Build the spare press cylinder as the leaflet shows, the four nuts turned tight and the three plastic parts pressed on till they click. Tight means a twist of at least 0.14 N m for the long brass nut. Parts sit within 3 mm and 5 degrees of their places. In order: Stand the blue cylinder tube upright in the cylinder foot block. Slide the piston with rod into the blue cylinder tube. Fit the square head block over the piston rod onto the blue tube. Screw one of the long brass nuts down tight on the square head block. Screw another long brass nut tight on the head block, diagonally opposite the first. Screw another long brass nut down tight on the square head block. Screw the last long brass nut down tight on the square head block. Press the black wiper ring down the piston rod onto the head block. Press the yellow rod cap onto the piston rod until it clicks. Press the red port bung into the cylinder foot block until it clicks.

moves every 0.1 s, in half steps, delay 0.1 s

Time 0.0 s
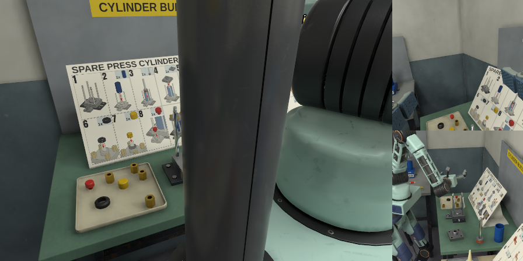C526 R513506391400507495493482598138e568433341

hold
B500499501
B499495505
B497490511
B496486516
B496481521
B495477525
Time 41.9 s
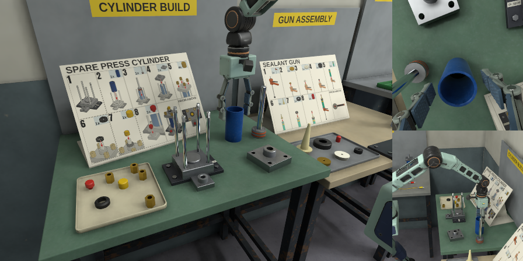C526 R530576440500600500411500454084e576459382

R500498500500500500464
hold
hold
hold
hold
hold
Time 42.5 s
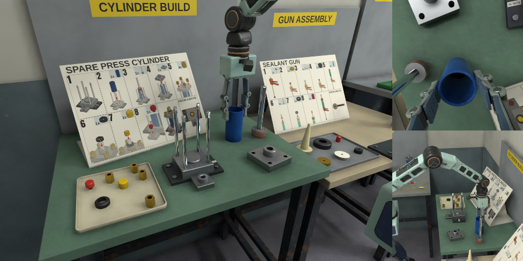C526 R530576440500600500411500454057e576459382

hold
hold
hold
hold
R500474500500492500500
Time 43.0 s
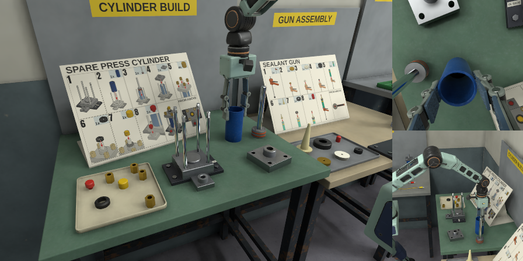C526 R530576440500600500411500454056e576459382

R500444497500484500500
R495414494501474501500
R488398484501468501500
R476406465500468500500e512460466
R462418448500468500500e505462465
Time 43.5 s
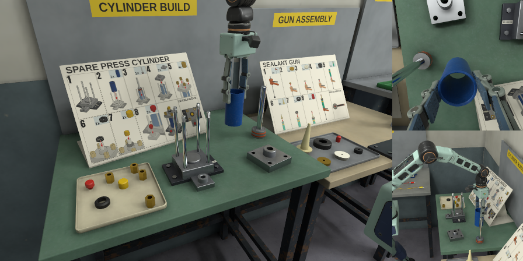C526 R527556436500600500425500434056e580449375

R455428438500468500500
R454430436500470500500
R454432434500470500500
R452430435500470500500
R454432434499470499500
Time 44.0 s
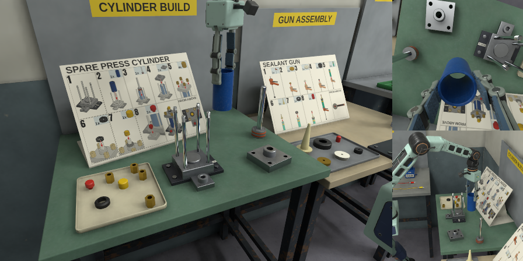C526 R515537418500600501447501415056e579440364

R452432435500468500500
R454436436500468500500
R455440435499466501500
R457456439499466501500
R462478448500466500500
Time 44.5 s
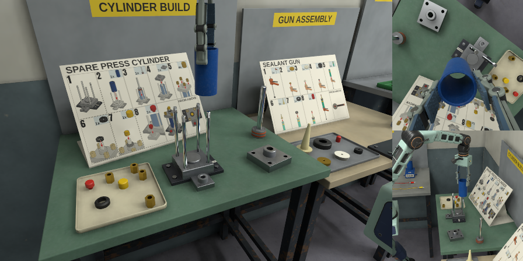C526 R503522401500600500476500403056e576435355

R469502458500464500500
R477526467500464500500
R485552475499464501500
R488572484499466501500e493520528
R496588493500468500500e490526536
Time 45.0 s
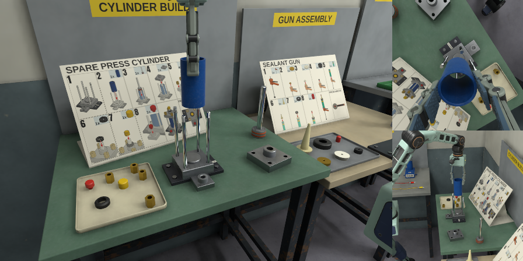C526 R497532392500600501510501401056e574437358

R499596499500468500500
R501596499500470500500
R501590499499472499500
R501572499499476499500
R500548500500484500500
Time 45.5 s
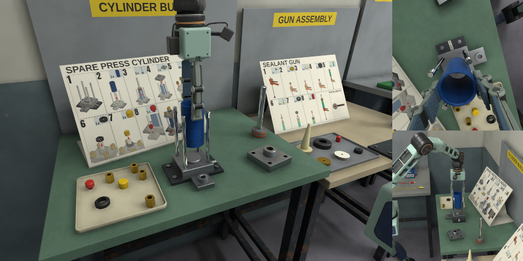C526 R496558392501600500537500407056e570446367

R500520500501492501500
hold
hold
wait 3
R500498500
R500504500
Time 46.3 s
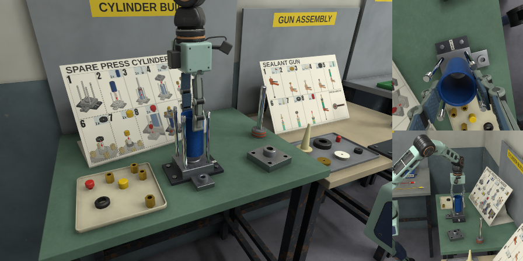C526 R496561392500600501541500409056e569447368

R500508500
R499508501
R499506501
R499506501
R497506500
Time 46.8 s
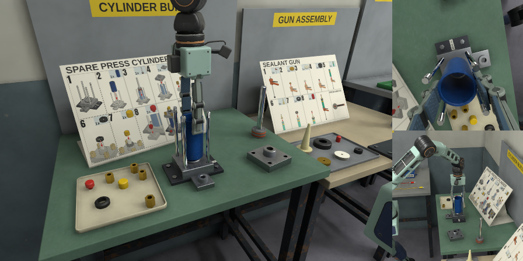C526 R496564392500600501540500409056e568448369

R499508499
R500508500
R501508499
R500506500
R500502500
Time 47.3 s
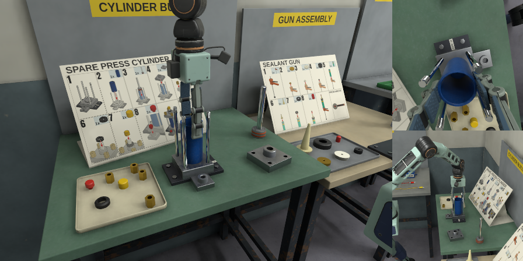C526 R496567392500600500540500409056e567450370

hold
hold
R500504500500500500515
hold
hold
hold
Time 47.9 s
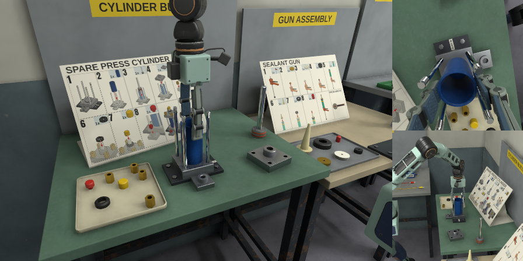C526 R496568393500600500540500409069e567450370

hold
hold
R500492500
R500472500
R500454500
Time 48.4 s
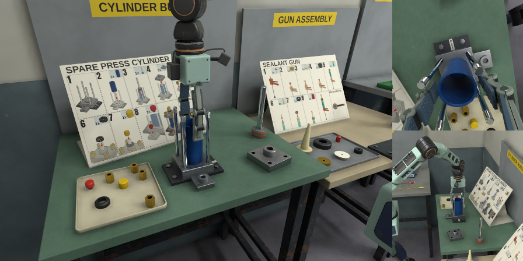C526 R496566392500600500540500409072e567449370

R500444500
R500452500
R501474501
hold
hold
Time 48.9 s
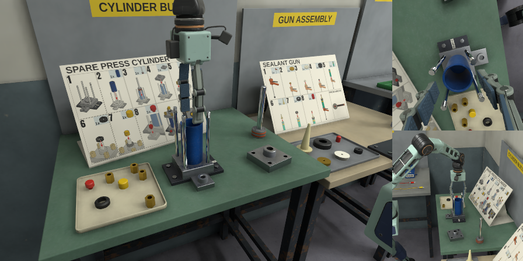C526 R496556393500600501541500409072e570445367

R499500499
hold
R500498500
R500480500
R501456501500500500497
R518452513504490496500
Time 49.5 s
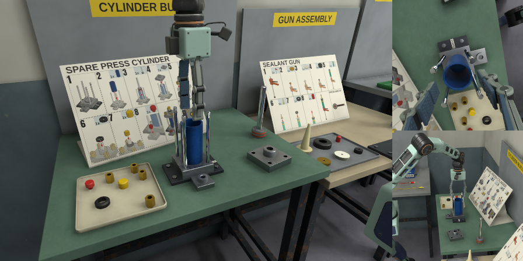C526 R496551393500600501540500409069e571443365

R537466528510480490497
R551484537514476489500e522484491
R554496540516474488500e523486492
R555502541516472488500
R555504541517470486495
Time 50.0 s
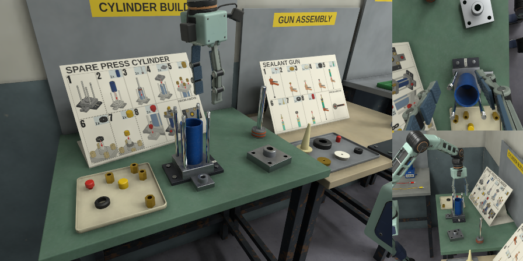C526 R509547402508599514561507421066e576439362

R557502540517472486500
R554502540516472488497
R554504540516472488500
R555504541516472488500
R554502540517472489500
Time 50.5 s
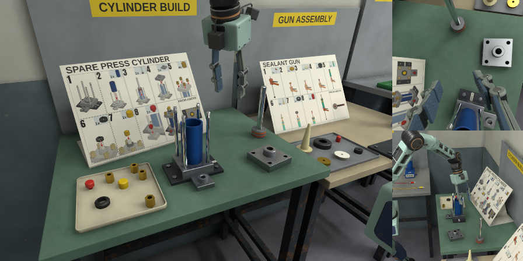C526 R524547413513594533581509442058e581435357

R555502541519472488495
R553502538517472486500
R554502540516474488497
R557502540516474488500
R557502540519472488500
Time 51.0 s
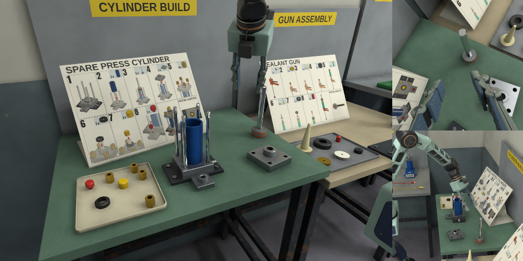C526 R539548425512586550594507467050e586431352

R554502540519472488500e517492489
R551502540516472488496
R541502532513478490500
R528502521510484493500
R515500510504492496500
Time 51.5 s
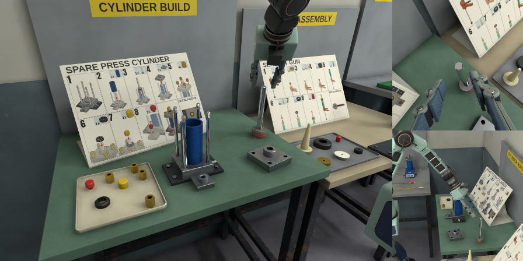C526 R551549434506577564599501490046e590429350

hold
hold
R500500500
hold
R502514511
R504528524
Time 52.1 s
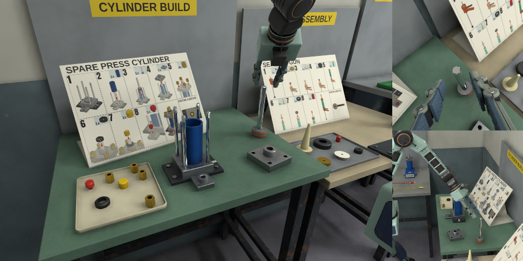C526 R552549434506577564600500491046e590430351

R502538534
R503540535
R503536530
R504528524
R501516513
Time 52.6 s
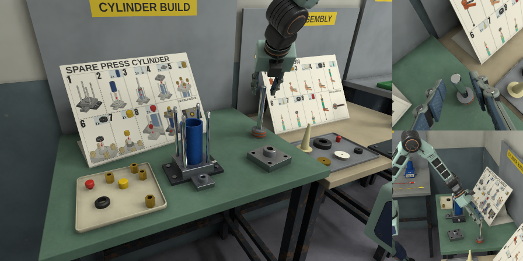C526 R553559443506577564600500490046e589437362

hold
hold
R500498500503500500463
hold
R500500500500500500500
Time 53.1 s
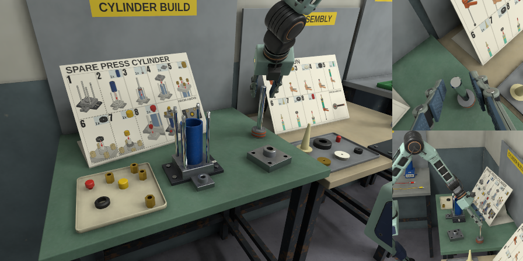C526 R553560444506576565600500490041e589437363

hold
hold
hold
hold
hold
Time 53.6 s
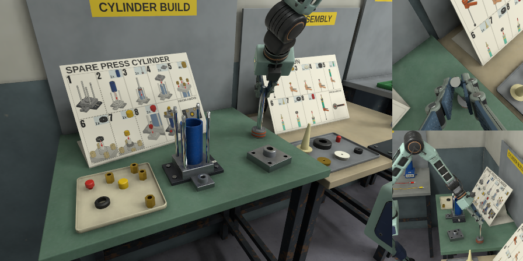C526 R553560444506576564600500490017e589437363

hold
hold
R496476496500498500500
R489452486500494500500
R474436464500492500500
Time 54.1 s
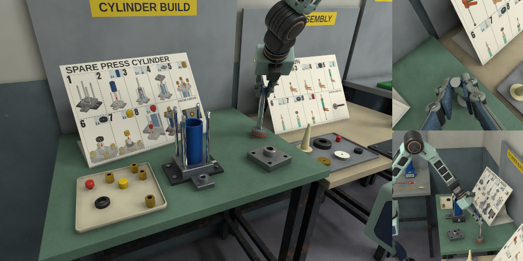C526 R552558443505577564600500492017e589434359

R459434439503492500500
R450436429503492500500
R450438429503492500500
R450440432501490501500
R447440432501490501500
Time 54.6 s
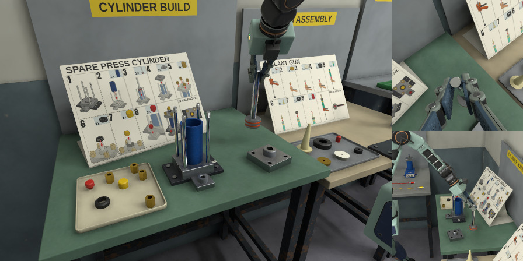C526 R541542427501577564600500499017e589425339

R443438433500490500500
R441440437500492500500
R437438441501490501500
R434438444501490501500
R434438447503490500500
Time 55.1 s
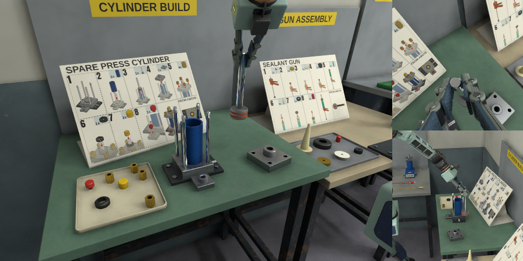C526 R526526410495577564600500508017e589421324

R429440451503490500500
R428440455501490501500
R426440457500490503500
R425444458503490503500
R428458458503490503500
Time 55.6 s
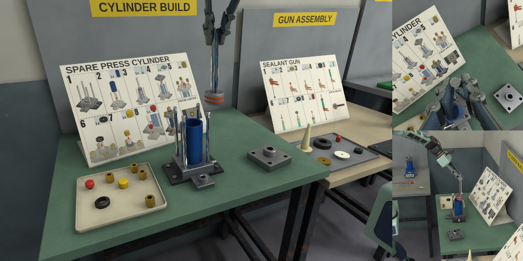C526 R507511397489577563599500517017e587421322

R446508469501488501500
R469556482501488501500e482510542
R489566494500492500500e485510539
R499546499499494499500
R502524496
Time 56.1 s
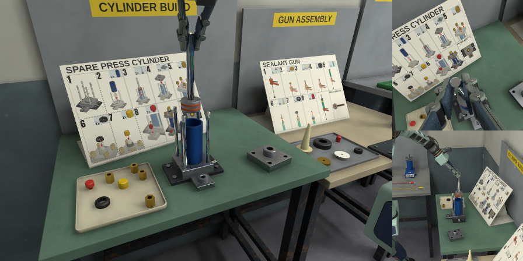C526 R496518392483576563597500526017e583423330

hold
hold
hold
R500506500
R500516503500500500500
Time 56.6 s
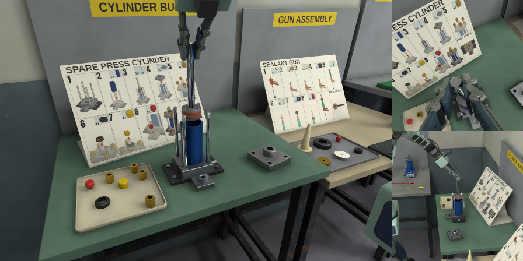C526 R496521391483576562596500527017e583424331

R501520501
R501518499
R500530497
R500546500
R501558499
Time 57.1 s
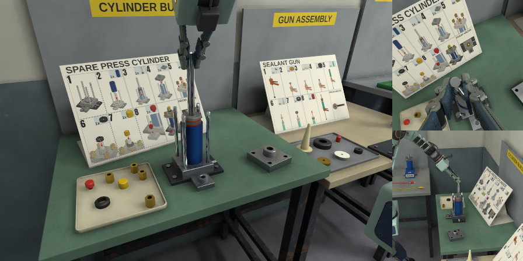C526 R496529392483577562596500527017e579426337

R501562499
R501564499
R501560499
R502542496
R503526497
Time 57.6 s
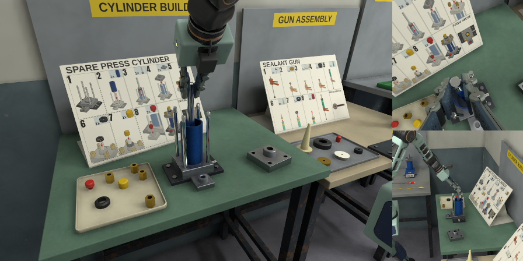C526 R496546392483576562596500527017e571431345

R501514499
R501510499
R501504499
hold
hold
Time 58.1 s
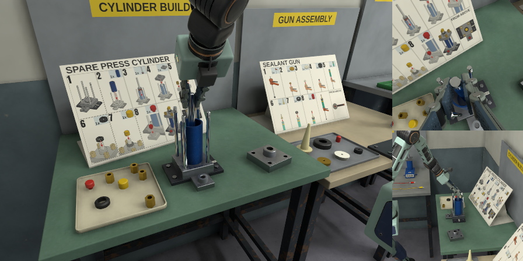C526 R496550392483576562596500527017e569433347

R500498500500500500500
hold
hold
hold
R501496499
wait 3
R500496500500500500519
R500500500
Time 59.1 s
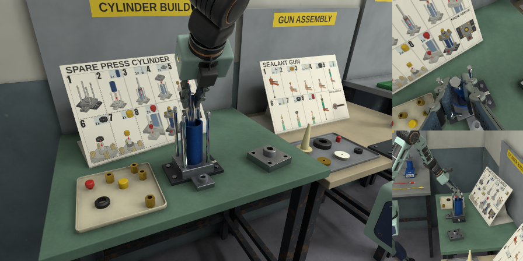C526 R496549392483576562596500527020e569432347

hold
hold
hold
R502494496499500499500
R502484493
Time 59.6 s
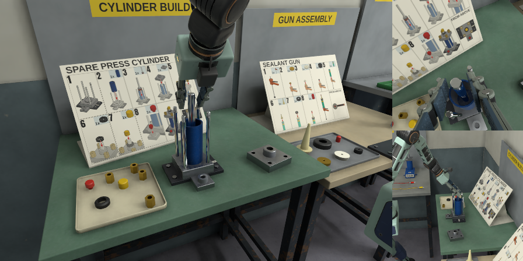C526 R496549392483577562596500527036e570432346

R502474490
R503468489
R503476492
R502488496
hold
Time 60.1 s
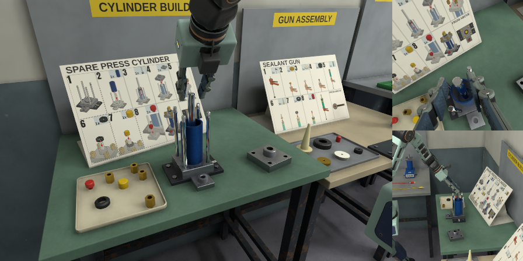C526 R497543389483577562596500527036e573429342

hold
R501472501499508501503
R510448502499518501505
R542464504500526500500
R575496509500532500503
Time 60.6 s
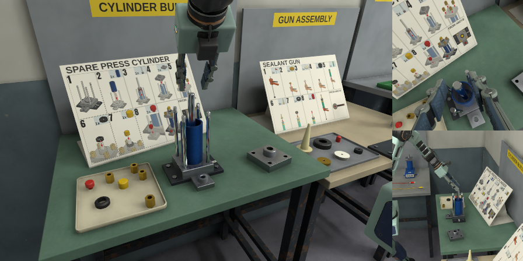C526 R501536390490577563599500515041e576427338

R594520513499532499500
R601530514499530499500
R603534513500530500503
R602536512500530500506
R602542512499532499500
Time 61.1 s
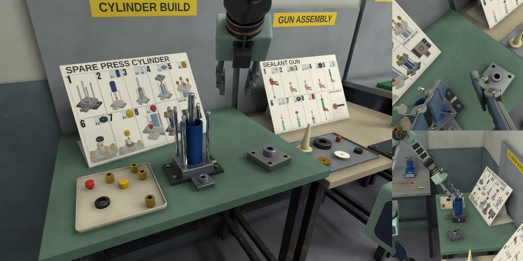C526 R528544393508577563599501486051e580425335

R594550513499534499503
R575570509500534500500e480524560
R552588506500534500503
R528598504497534500500
R511600500497530500500
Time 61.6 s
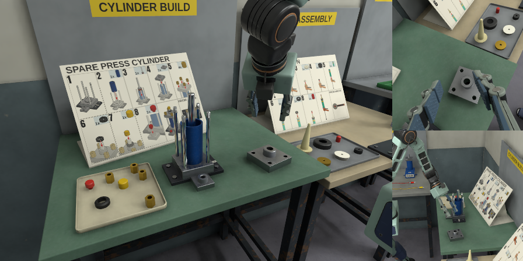C526 R546564396527578556590500455057e572434351

R503582500500522500500
R501554499500514500500
R500526497500508500500
R499510499
hold
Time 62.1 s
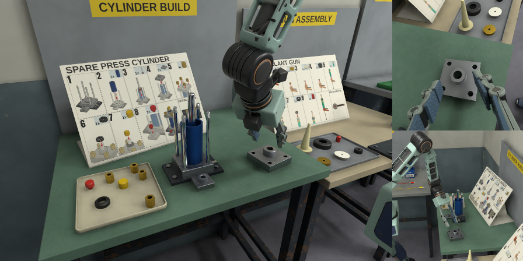C526 R547577395535578552583500444057e563445362

hold
R507514510
R515532522
R519542529499500501500
R518540527
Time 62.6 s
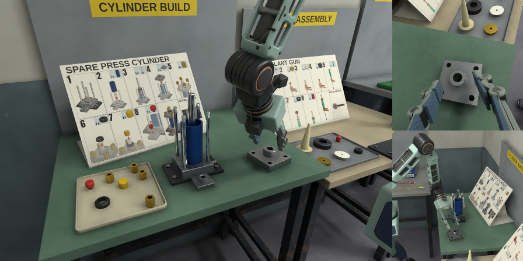C526 R549583399535579551583500444057e562448366

R516534523
R511526517
R505514509
hold
hold
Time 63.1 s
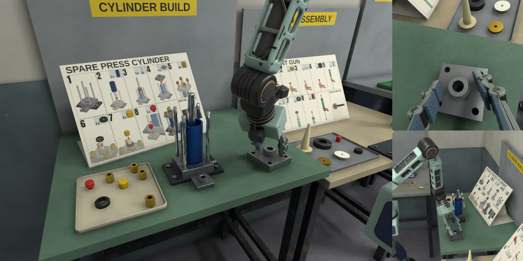C526 R552589403534579551583500444057e561453370

R500500500500498500469
hold
hold
hold
hold
hold
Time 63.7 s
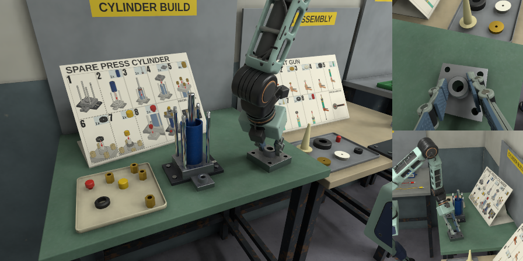C526 R552589403534579551584500445035e561453370

hold
hold
hold
hold
R500472500500492500500
R499444501500480500500e536450469
